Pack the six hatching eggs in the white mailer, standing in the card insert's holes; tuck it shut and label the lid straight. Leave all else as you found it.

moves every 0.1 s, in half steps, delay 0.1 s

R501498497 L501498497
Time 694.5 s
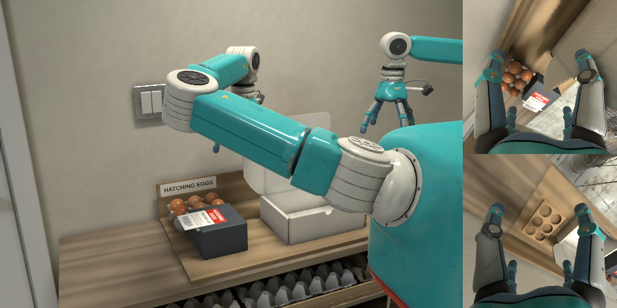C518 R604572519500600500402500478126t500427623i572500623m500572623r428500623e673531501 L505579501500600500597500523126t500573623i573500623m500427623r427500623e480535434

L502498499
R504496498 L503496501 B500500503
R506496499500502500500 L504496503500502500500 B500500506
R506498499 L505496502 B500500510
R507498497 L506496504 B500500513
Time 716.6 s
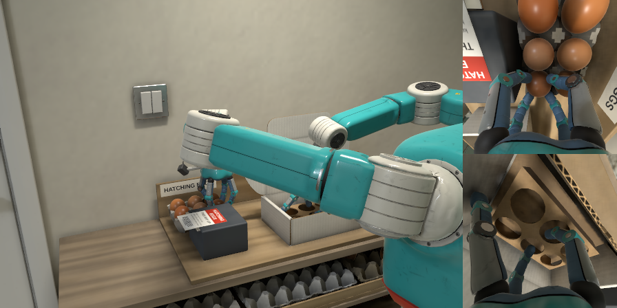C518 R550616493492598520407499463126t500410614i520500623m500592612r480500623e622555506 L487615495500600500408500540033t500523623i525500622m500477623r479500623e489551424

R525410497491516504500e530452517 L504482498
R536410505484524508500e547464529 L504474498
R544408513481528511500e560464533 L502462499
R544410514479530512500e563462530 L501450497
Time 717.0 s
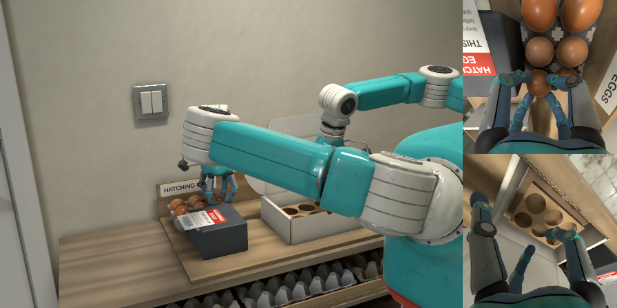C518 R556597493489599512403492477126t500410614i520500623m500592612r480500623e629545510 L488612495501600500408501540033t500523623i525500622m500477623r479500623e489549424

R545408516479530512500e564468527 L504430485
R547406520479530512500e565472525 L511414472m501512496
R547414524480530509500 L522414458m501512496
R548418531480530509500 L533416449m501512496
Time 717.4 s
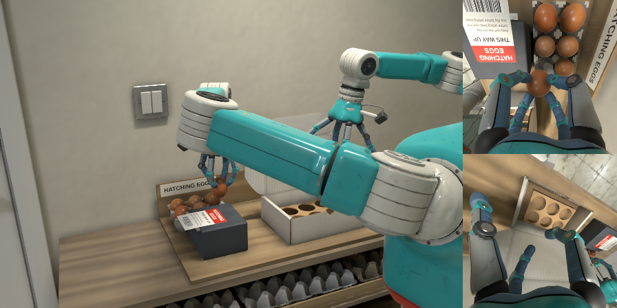C518 R566577497481598500402481502126t500410614i520500623m500592612r480500623e643538516 L489596491501600500408500539033t500523623i525500622m500477623r479500623e488542420

R546428536481530511500 L552426451t500491496m501512495
R545440543479530512500 L571436462m501512495
R544452550479530512500 L588458476498498501500
R542460555479530512500 L599478489e519470513
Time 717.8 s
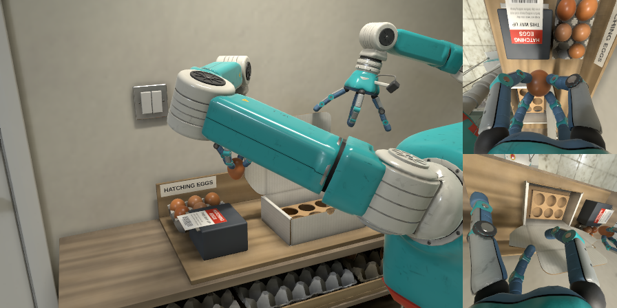C518 R576563505471595490407475527126t500410614i520500623m500592612r480500623e657535520 L502582482500600501408500539032t500523623i525500622m500477623r479500623e487533412

R540466556481530511500 L604496499e524480526
R538474557481528511500 L603508507
R535480554481526511500e551508505 L601520512i494501498m501512495r508501497
R530488550484524508500 L601526516i494501498m501513495r508501497
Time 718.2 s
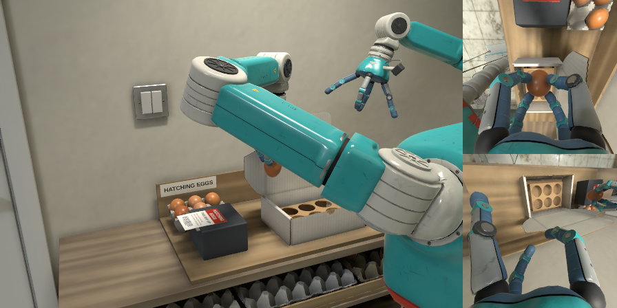C518 R584556518460590483418473551126t500410614i520500623m500592612r480500623e670537522 L525582483500600500408500538032t500523623i525500622m500477623r479500623e492529417

R523490535487520506500 L596530516i494501498m501513495r508501497
R515494522492512506500 L594536515i494501498m501513495r508501497
R507496510497506504500 L594540515i494501498m501513495r508501497
R504496503500502500500 L592542516i494501498m502513495r508501497
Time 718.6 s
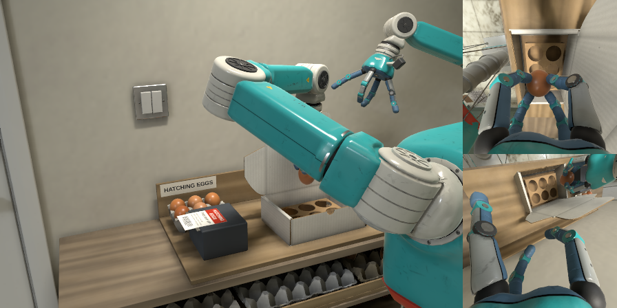C518 R588555525453586481427474563126t500410614i520500623m500592612r480500623e678538523 L546590487500600500408500539032t500523623i525500622m500477623r479500623e500530429

L580544515i494501498m502513495r508501497
L564544509i494501498m502513494r508501497
L537538504i494501498m502513494r508501497
L514530502i494501498m502513494r508501497
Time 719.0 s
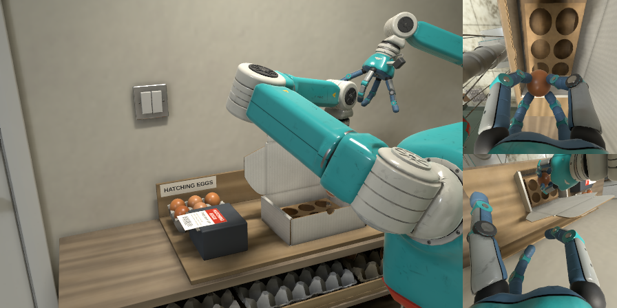C518 R588555526454587481427474563126t500410614i520500623m500592612r480500623e678538523 L562600490500600500408500539032t500523623i525500622m500477623r479500623e510534440

L504516498i494501498m502512495r508501497
L501504497i494501498m502512495r508501497
Li494501498m502512495r508501497
Li494501498m502512495r508501497
Li494501498m502512495r507501497
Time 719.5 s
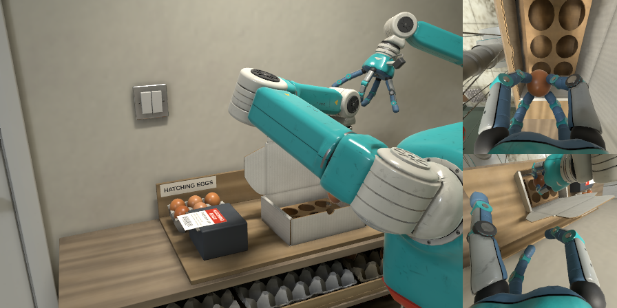C518 R588555526454587481427474563126t500410614i520500623m500592612r480500623e678538523 L563604491500600500408500539032t500523623i525500622m500477623r479500623e511536442

Li494501498m502512495r507501497
L502500499i494501498m502512495r507501497
L501512502i494501498m502512495r507501497
L502526504500498500500i494501498m502512495r507501497
L502534504t500490496i494501498m502512495r507501497
L502534504i494501498m502512495r507501497
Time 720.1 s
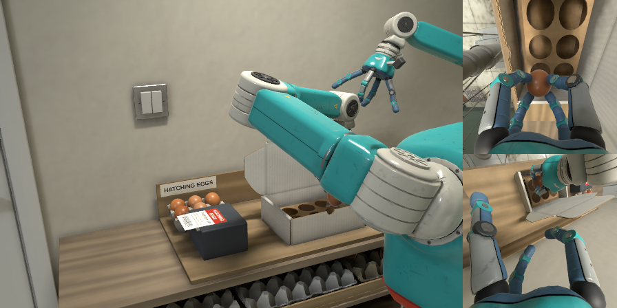C518 R588555526454587481427474563126t500410614i520500623m500592612r480500623e678538523 L563607491500600500408501538032t500523623i525500622m500477623r479500622e512538443

L501532502i494501498m502512495r507501497
L500526500i494501498m502513495r507501498
L501522497i494501498m502513495r507501498
L501518497i494501498m502512495r507501498
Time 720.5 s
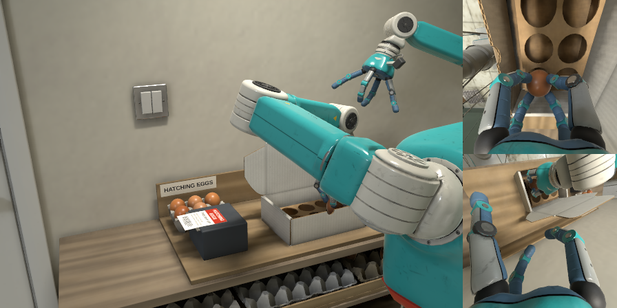C518 R588555526454587481427474563126t500410614i520500623m500592612r480500623e678538523 L563615492500600500407500538032t500522623i525500622m500477623r479500622e512543444

L501510497i494501498m502513495r507501497
Li494501498m502513495r507501497
Li494501498m502513495r507501497
Li494501498m502513495r507501497
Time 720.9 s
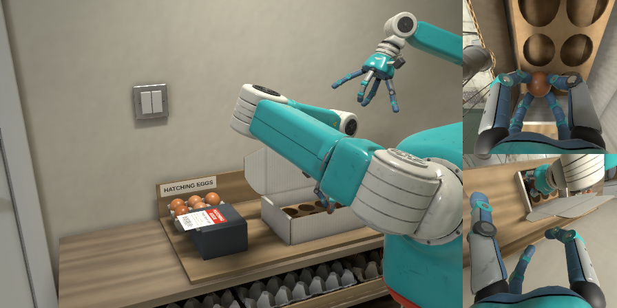C518 R588555526454587481427474563126t500410614i520500623m500592612r480500623e678538523 L563618492500600500407500538032t500522623i525500622m500477623r479500623e512544445

Li494501499m502513495r507501498
Li493501499m502513495r507501498
L500498500i493501498m503513495r507501498
Li493501498m503513495r507501497
Li493501498m503513495r507501497
Li494501498m503513495r507501497
